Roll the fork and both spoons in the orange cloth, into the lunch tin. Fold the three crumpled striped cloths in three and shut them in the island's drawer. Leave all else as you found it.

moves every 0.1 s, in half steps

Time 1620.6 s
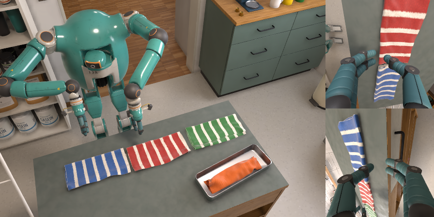C550 R396796463520580443473561575026t500478645i512521646m488521647e310741485 L464786458507598484538482409017t500518645i512484647m488484647e489706533

R484546546478500494500
R484550544478500492500
R486550541480500494500
R491532526487500496500
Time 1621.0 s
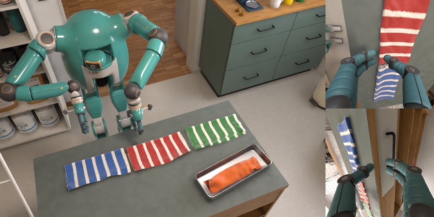C550 R392807473524568431477573564026t500478645i512521646m488521647e308755489 L464786458507598484538483409017t500518645i512484647m488484647e489706533

hold
hold
hold
R500520498493500497500
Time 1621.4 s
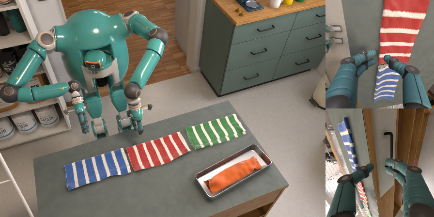C550 R392808473525567430477574563026t500478645i512521646m488521647e308755489 L464786458507598484538482409017t500518645i512484647m488484647e489706533

R500540500489500494500
R500548502487500494500
R500544500485500495500 L500500500
R500544500485500495500
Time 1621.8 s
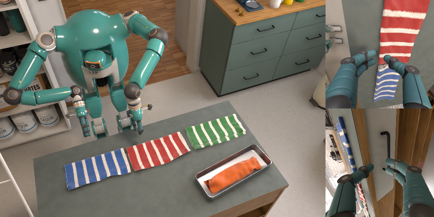C550 R392817473527559424481581555026t500478645i512521646m488521647e308763492 L464786458507598484538482409017t500518645i512484647m488484647e489706533

R500542502487500496500
R498526500
R500508500498500498500
hold
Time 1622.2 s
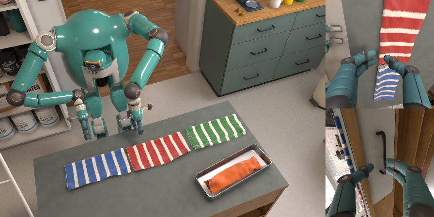C550 R392822473528553420482585550026t500478645i512521646m488521647e308768495 L464786458507598484538482409017t500518645i512484647m488484647e489706533

hold
R499512496
R500524490500498500500
R502528487
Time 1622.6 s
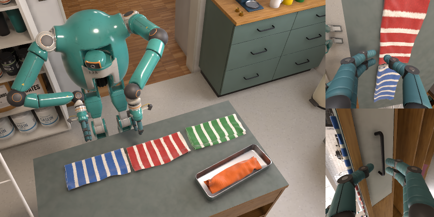C550 R392825472529553420482585550026t500478645i512521646m488521647e308769495 L464786458507598484538482409017t500518645i512484647m488484647e489706533

R502524487500498500500
R504522487500498500500
R505520485500498500500
R505520483500498500500
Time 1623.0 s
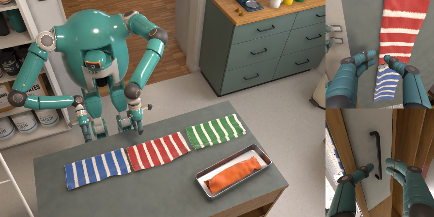C550 R393830469530553421481585550026t500478645i512521646m488521647e309770496 L464786458507598484538482409017t500518645i512484647m488484647e489706533

R505518483
R507516482e511498494
R508514478
R510512476
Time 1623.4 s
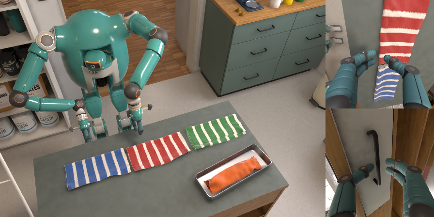C550 R394833465530553421481585549026t500478645i512521646m488521647e311770495 L464786458507598484538482409017t500518645i512484647m488484647e489706533

R508512478
R506508487
R501502496
hold
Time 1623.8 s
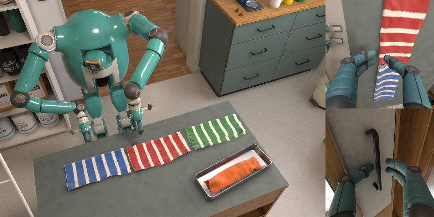C550 R396835461530553421481585549026t500478645i512521646m488521647e312771494 L464786458507598484538482409017t500518645i512484647m488484647e489706533

hold
Rt500504500i500496500m500495500
Ri500495500
Rt500504500m500494500
Rt500504500i500495500m500494500
